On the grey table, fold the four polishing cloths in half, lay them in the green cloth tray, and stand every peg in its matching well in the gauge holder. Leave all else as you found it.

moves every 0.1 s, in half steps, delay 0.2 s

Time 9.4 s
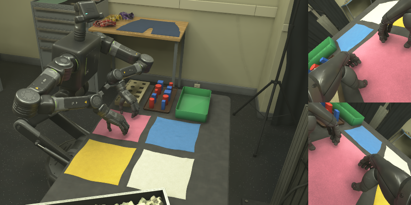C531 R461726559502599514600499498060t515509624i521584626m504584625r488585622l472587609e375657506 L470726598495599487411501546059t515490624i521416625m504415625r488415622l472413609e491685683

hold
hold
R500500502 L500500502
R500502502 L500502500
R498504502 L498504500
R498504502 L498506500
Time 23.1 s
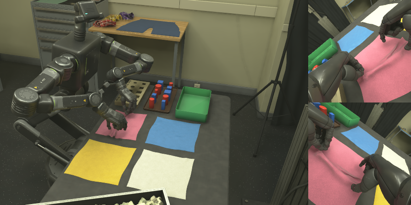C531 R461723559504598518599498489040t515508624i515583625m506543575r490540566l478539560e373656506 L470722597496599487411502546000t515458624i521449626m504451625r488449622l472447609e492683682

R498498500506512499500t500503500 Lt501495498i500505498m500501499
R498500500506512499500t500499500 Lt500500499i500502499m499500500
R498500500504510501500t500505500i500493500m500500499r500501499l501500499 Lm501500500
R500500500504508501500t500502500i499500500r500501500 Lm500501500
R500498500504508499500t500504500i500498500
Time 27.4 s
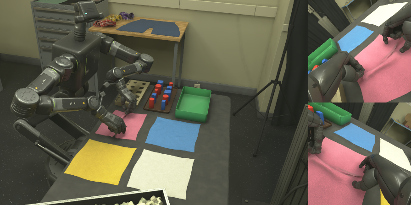C531 R461727559508597524597498476031t515514625i515578625m506543575r490540566l479539559e374657506 L470722597496599487411502546000t514460624i522451625m504451624r488449622l472447609e492683682

Ri500495500
Ri500495500
Rt500506500i500495500
R500502502i500495500
Ri500494500
Rt501507499i500494500
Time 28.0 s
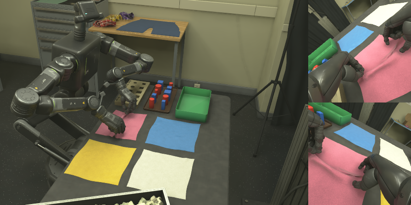C531 R460727559508597525597498476026t514516625i515571626m506543575r490540566l479539559e373657506 L470722597496599487411502546000t514459624i521450626m504451624r488449622l472447609e492683682

Rt501507499i500494500
Rt500507500i500494500
Rt500505500i501494500
Rt500506500i501494500
Rt500508500i501494500
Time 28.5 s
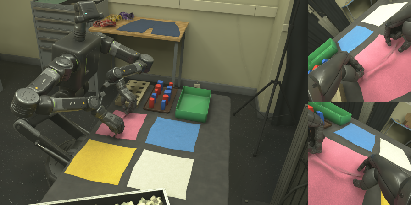C531 R461727559508597525597498476016t515521625i516561626m506543575r490540566l479539559e373657506 L470722597496599487411502546000t514459624i521450626m504451624r488449622l472447609e492683682

Ri500494500
Rt499509499i500494499
Rt499509499i500494499
Rt499508499i501495499
Rt500507500i501495499
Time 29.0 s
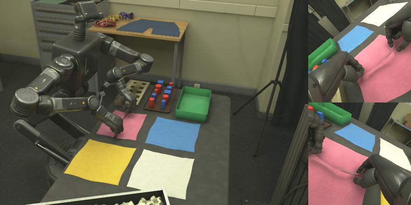C531 R461727559509597525597498476004t516528625i516552626m506543575r490540566l479539559e374657506 L470722597496599487411502546000t514459624i521450626m504451624r488449622l472447609e492683682

Rt500507500
R500504502t499507499
R500504502t499509499 Lt501497499i500502499
Rt499509499
R500502500t500510499
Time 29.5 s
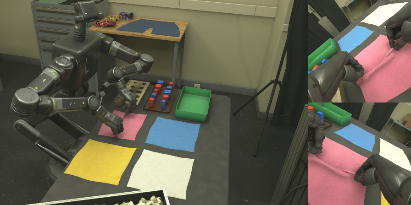C531 R460727559509597525597497476000t515533626i517549625m506543575r490540566l479539559e374657506 L470722597496599487411502546000t514459624i521450625m504451624r488449622l472447609e492683682

Rt500511498
Rt500509498i500498499 Lt501496499
Rt500512496i501492497m500500498r500500499 Li500499500
Rt501518494i502486495m500500497r500500497l500500498
Rt501523492i503483493m500500497
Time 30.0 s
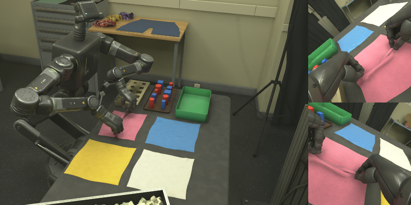C531 R460727559509597525597497476000t515536626i517550625m506543575r490540566l479539559e373657506 L470722597496599487411502546000t514460624i521452625m504451624r488449622l472447609e492683682

Ri503484493m500500497r500500497l501500497
Rm500500497r500500497
Rm500500497r500500497l501500498 Lt500497498
Rm500500497r500500497l500500498
Rm500500497r500500497l500500498 Lt501497499
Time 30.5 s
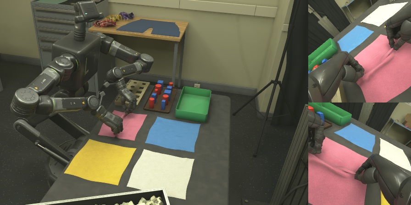C531 R460727559509597525597497476000t515536626i517550625m506544569r490540562l479539556e373657506 L470722597496599487411502546000t514460624i521452625m504451624r488449622l472447609e492683682

Rm500500497l500500498
Rm500500497r500501498l500501498
Li501498500
Rm500501498r499501498l500501499
Rl500501499
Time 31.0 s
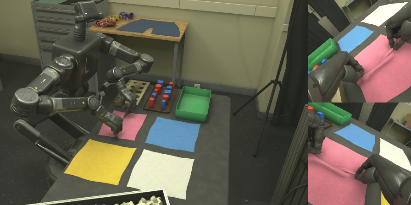C531 R460727559509597525597497476000t515536626i517550625m506544563r490541557l479541552e373657506 L470722597496599487411502546000t514461624i522452625m504451624r488449622l472447609e492683682

Rm500501499r500501499 Lt500498499i501495501
Rl500501499 Lt500509502i501482504m501506493r500503497l501501499
Rr500502499 Lt499527504i498461504m502512476r502513483l505509493
Lt498539502i497455501m502508460r503516462l509517475
Lt501538498i497461496m501500464r502506454l507513460
Lt502528495i496477495r500496467l501502463
Lt502515496i496488496l499497479
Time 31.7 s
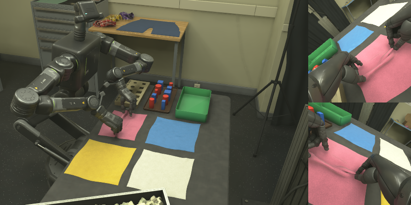C531 R460727559509597525597497476000t515536626i517550625m506545563r490543556l478542551e373657506 L470722597496599487411502546041t512492627i520411628m506462589r490466590l480462591e492683682

Lm500498497r499498496l500498494
Lm500498497l500500498
Lt501500500i499498499l500500498
hold
Lr500499500
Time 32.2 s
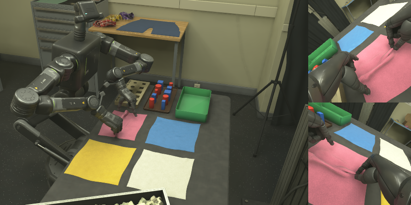C531 R460727559509597525597497476000t515536626i517550625m506545563r490543556l478542551e373657506 L470722597496599487411502546071t515513623i515397625m506457575r490460566l479462561e492683682

Lt500489502i500505501l500499499
L500498502498498500500t500483502i500510501
L500500502496494501500t500484501i500510500
L500500502496492503500t500488500i500506499
L500502502496490503500t500495500i500507499
L501502504495488503500t500497500i500499500
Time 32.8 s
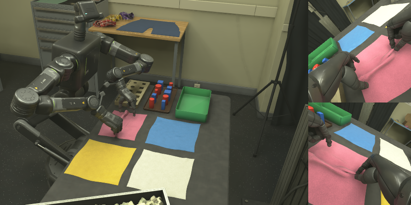C531 R460727559509597525597497476000t515536626i517550625m506545563r490543556l478542551e373657506 L470723597495599485410502543046t515494624i515410626m506457575r490460566l479461560e491684682

L501502504495488503500t500489499i500508500m500500499r500500499l500500499
L501500504495490503500t500499500i500502500l500501500
L500500502495490503500t500499500i500503500
L501502504495488503500t500495500i500505500l501500500
L501502504495488503500t501482498i501517498m500500498r500500498l501499498
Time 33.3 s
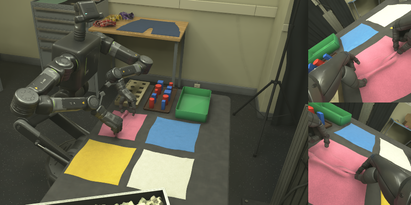C531 R460727559509597525597497476000t515536626i517550625m506545563r490543556l478542551e373657506 L470723597494598480406501533037t515488624i515416626m506457574r490460566l478461560e490687683

L501502504495490503500t500501500i500501500m500500501r500500501l500499500e498504500
L500500502495490503500m500500501r500500501l500500501
L500500502496492503500
L500500502
L500500502498498500500t500502500
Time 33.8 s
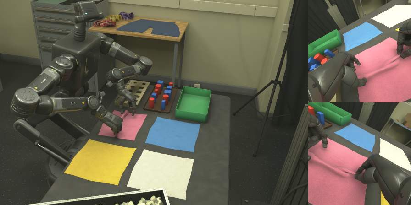C531 R460727559509597525597497476000t515536626i517550625m506545563r490543556l478542551e373657506 L470724597493597475403500525034t515486624i515419626m506457574r490460566l479461560e489689683

hold
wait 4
L502498502
hold
hold
hold
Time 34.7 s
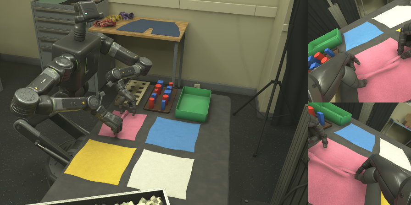C531 R460727559509597525597497476000t515536626i517550625m506545563r490543556l478542551e373657506 L471724597494597475403500524036t515488624i515418626m506457574r490460566l479461560e489689683

L500506502
L500512502
L500516502
L498514502
L498508502
hold
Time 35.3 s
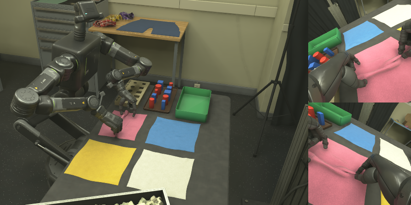C531 R460727559509597525597497476000t515536626i517550625m506545563r490543556l478542551e373657506 L471726597494596475403500524036t515488624i515418626m506457574r490460566l479461560e489691684

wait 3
L500502500
L500504500
L500504500
L500506500
hold
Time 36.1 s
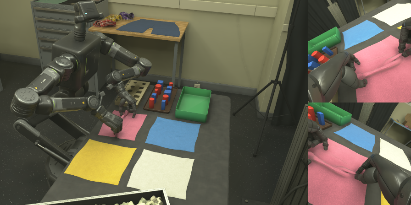C531 R460727559509597525597497476000t515536626i517550625m506545563r490543556l478542551e373657506 L471727597494596474403500524036t515489624i515418626m506457574r490460566l479461560e488691684

R502504500 L500504500502500500500
hold
Li500500499
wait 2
Lt500499500
L500506500
Li500500501
hold
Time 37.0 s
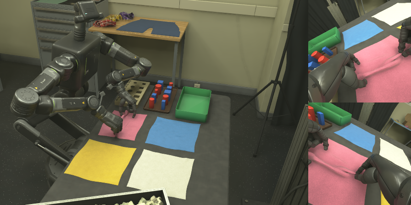C531 R460727559509597525597497476000t515536626i517550625m506545563r490543556l478542551e373657506 L471727597494597475403500524036t514488624i515419626m506457574r490460566l479461560e488691684

hold
Lt501499501
L500506502
L500506502500500502500
hold
L500504502500500502500t501500500
hold
L500506500
hold
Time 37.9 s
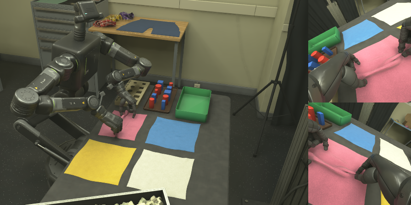C531 R460727559509596525597497476000t515536626i517550625m506545563r490543556l478542551e373657506 L471727597493597475403499525035t515488625i515419626m506457574r490460566l479461560e488691684

hold
Li500499500
Lt500500499
hold
Lt500498500i500502500
Lt500495500i500505500
hold
Lt500496500i500505500
L498506502t500496500i500505500
hold
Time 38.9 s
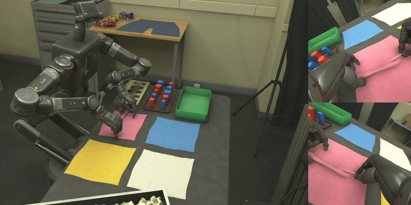C531 R460727559509596525597497476000t515536626i517550625m506545563r490543556l478542551e373657506 L471727597493597475403499524031t515484624i515420625m506457574r490460566l479461560e488691684

Lt499496500i500505500
hold
L498508502t499496500
Li500505500
L498506502t499496500
Li500501500
Lt500496500
Lt500496500
Lt500495500
Li500501500
Lt500494500i500501500
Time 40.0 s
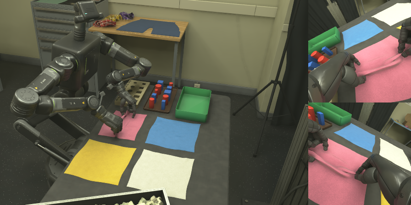C531 R460727559509597525597497476000t515536626i517550625m506545563r490543556l478542551e373657506 L470727597492597475403499525023t515476625i515420626m506457574r490460566l479461560e488691684

hold
Lt500493499i501500500
Lt500492499
L502506502
hold
Lt499496500
Lt499496500
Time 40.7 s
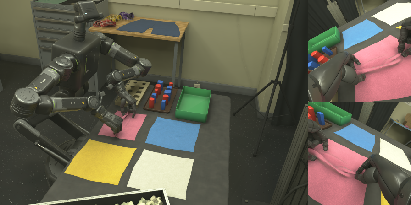C531 R460727559509596525597497476000t515536626i517550625m506545563r490543556l478542551e373657506 L470727597492597475403499525017t516470625i515420626m506457574r490460566l479461560e488692684

Lt499495500
L502506502t499494499i499500500
Lt499495499
Lt500493498i500506500l500500499
Lt500488496i501511499m500500497r500500497l500500497
Lt501485495i502515498l501500497
Lm500500497r500500497
Lt501493498i501510498m500500497r500500497l501499497
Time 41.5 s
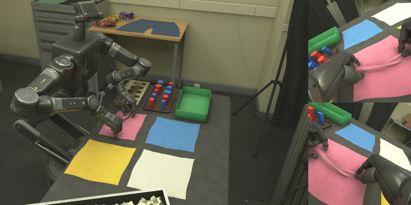C531 R460727559509596525597497476000t515536626i517550625m506545563r490543556l478542551e373657506 L471728597493597475403499524000t516457622i516428625m506457572r490460564l479461557e488692684

Lt500495499i500506499m500500497
Li500505499m500500497r500500497l500500498
Lt500496499i500505499m500500497r500499497l500500498
L500504502t500495499i500506499m500500497l500500498
Lm500500497r500499497l500499498
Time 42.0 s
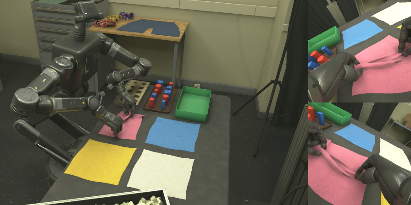C531 R460727559509596525597497476000t515536626i517550625m506545563r490543556l478542551e373657506 L471728597492597475403499525000t517451621i517435624m506457568r490460560l479460554e488692684

Lt500494499i501507499
Lt500494498m500499498r500499498l500499499
R502500500 L500502502t500493498i501508498l500499499
R504496499 L500498502m500499499r499499499
R505490497 L500490502t500493497i500509497r499499499
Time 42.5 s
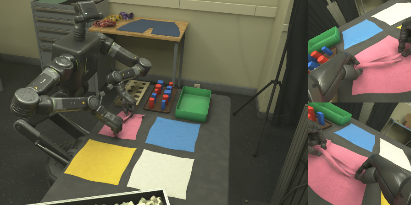C531 R461727559509597525597497476000t515536626i517550625m506545563r490543556l478542551e373657506 L471728597492597475403499525000t517451622i517435624m506456563r490458556l478459551e488692684

R507482496500502502500t501520494i502485494 L501480504t500493497
R508472498t501515496i502489496 L501470504t500495498i501507498
R510466498500500502500t500513496i499490496m500500501r500500501l500500501 L501464504500500498500t500499500i501503500
R512464498500500502500 L500462502t499501501i500502500r500500501
R513462495r500499501 L500460502m500500501l501500501
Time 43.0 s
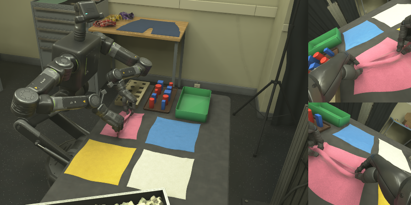C531 R462722558508597525597499475000t513539625i519551626m506545563r490543556l478542551e373656506 L471723597493597475403499524000t516450622i516434625m506455563r490457556l478458551e489690683

R514460497500500502500m500500501r500499501l501499501 L500460502500500498500t500499500m500500502r500500502e508478490
R514460497 L500460502t500498499i500502499l501501501e508476490
R514462499 L502460502e510470490
R514460499 L506460501500500498500e515456493
R514460499 L508460500e519442494
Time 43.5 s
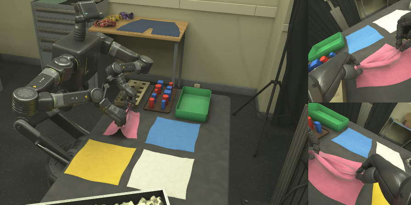C531 R466713557507597525597500475000t512538625i518550625m506545564r490542558l479541552e374655506 L471713597494597475403500525000t516451623i515435624m506455565r490458558l479459552e491684681

R514460499498500498500 L510460498t500498500e520436496
R514462499 L512462500500500498500e516446497
R514462497500500498500 L516462499e510452500
R516462497500500498500 L516460499498500498500e508448500
R516460499 L518460496498500498500e509448502
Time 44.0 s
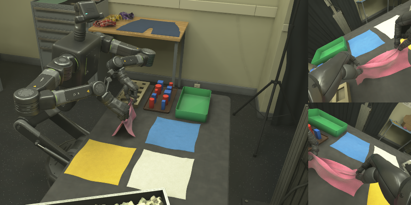C531 R470704556507597525597499475000t512538625i518550625m506545565r490542558l479541552e377655506 L475704597495597475403502525000t516451623i515435624m506455565r490458558l479459552e495671681

R514462499499500496500 L518464496500500498500e507460503
R514462497 L522464498500500498500
R512466498499500496500 L520466498499500496500
R510470500 L516472499
R508478500499500496500 L512478498
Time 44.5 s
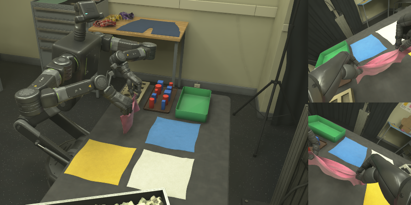C531 R474695554510597524597496475000t512538625i518550625m506545565r490542558l479541552e379655505 L480695595497597474403504525000t516451623i515435624m506455565r490458558l479459552e496661682

R506482501 L510484498
R504488501 L506490501498500498500
hold
L498496502
hold
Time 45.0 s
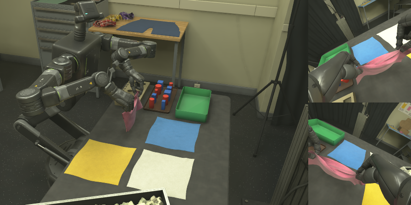C531 R476691554511596524597495475000t512538625i518550625m506545565r490542558l479541552e381655505 L482692595498596474403505524000t516451623i515435624m506455565r490458558l479459552e497660682

hold
hold
hold
hold
hold
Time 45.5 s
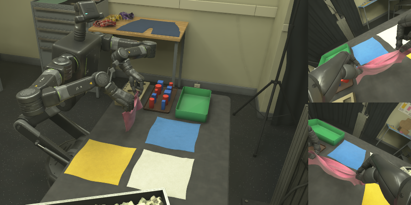C531 R476691554511596524597495475000t512538625i518550625m506545565r490542558l479541552e380654505 L482692595498596474403505524000t516451623i515435624m506455565r490458558l479459552e497660682

hold
hold
hold
hold
hold
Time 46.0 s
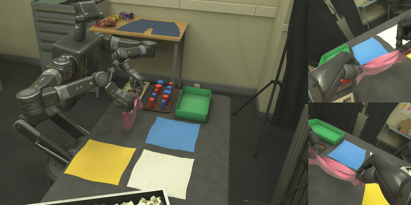C531 R476691554511596524597495475000t512538625i518550625m506545565r490542558l479541552e380655505 L482692595498596474403505524000t516451623i515435624m506455565r490458558l479459552e497660682

hold
hold
hold
hold
R500498502 L501498504
R504498501 L503498504
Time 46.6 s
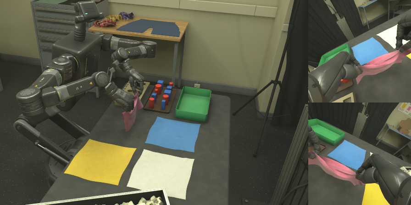C531 R476691554511596524597495475000t512538625i518550625m506545565r490542558l479541552e380655505 L482692595498596474403505524000t516451623i515435624m506455565r490458558l479459552e497660682

R506498501 L507498503
R509498502 L510498500
R513498502498500498500 L514498499500500498500
R515498501 L515498501
R516498499 L516498501
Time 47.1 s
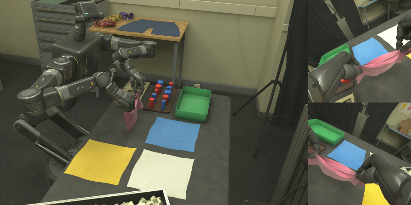C531 R477692554511596524597495475000t512538625i518550625m506545565r490542558l479541552e383655505 L484692594498596473403505524000t516451623i515435624m506455565r490458558l479459552e497660683

R518498498500500498500 L518498500500500498500
R520498500 L520500500
R520500500 L522502500
R522500500500500498500 L524502499500500498500
R522502500 L524502499
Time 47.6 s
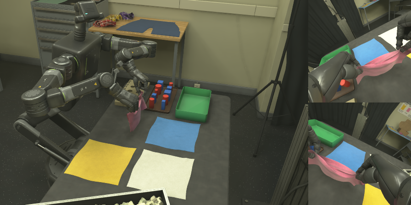C531 R482692553513596523597493475000t512538625i518550625m506545565r490542558l479541552e387656505 L489692594500596474403506525000t516451623i515435624m506455565r490458558l479459552e497660685

R524502497498500498500 L524502499
R522502498498500498500 L522502498500500498500e501496504
R522502498499500496500 L520502498499500496500e500496502
R520504498 L520504498e500498502
R520508496 L520510498
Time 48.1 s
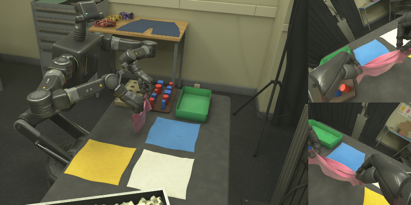C531 R489693552514596523597492476000t512538625i518550625m506545565r490542558l479541552e392657505 L496693593501596474403508525000t516451623i515435624m506455565r490458558l479459552e497660686

R522514496 L522514498
R520520496498500498500 L522520496498500498500
R518522498 L518522496
R514522499500500498500 L514524499500500498500
R508522500500500498500 L508522500
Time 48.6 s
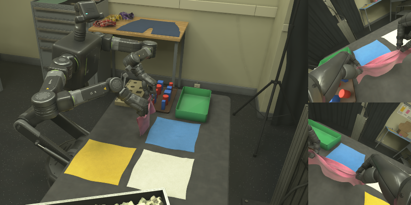C531 R494697551515596522597491476000t512538625i518550625m506545565r490542558l479541552e396658505 L501697591502596473404509525000t516451623i515435624m506455565r490458558l479459552e497663687

R498522502499500496500 L500522502499500496500
R491520504499500496500 L491520504
R485518505499500496500 L483520508497500496500
R481518506499500496500 L479520508497500496500
R477520507499500496500 L479520508499498496500
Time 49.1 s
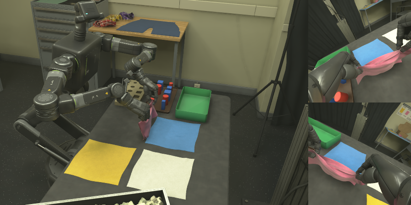C531 R495703551517596522596488476000t512538625i518550625m506545565r490542558l479541552e394660505 L502703591504596473404511525000t516451623i515435624m506455565r490458558l479459552e497666688

R477520507 L477520507499500496500e499506494
R479518506499500496500 L478518504e499506496
R479518506 L479520506500500498500
R479518506 L479518508500500498500
R479518508500500498500 L479518508500500498500
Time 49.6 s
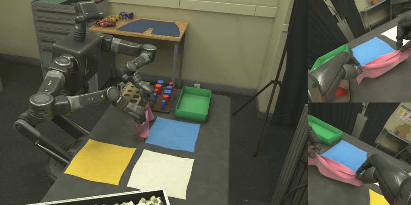C531 R490708552520596521596485476000t512538625i518550625m506545565r490542558l479541552e389660505 L497709593507596472404514524000t516451623i515435624m506455565r490458558l479459552e496669687

R481518506 L479518506500500498500
R479518506498500498500 L479518506500500498500
R479518506498500498500 L479518506
R477516509500500498500 L479518506500500498500
R477516507500500498500 L477518507499500496500
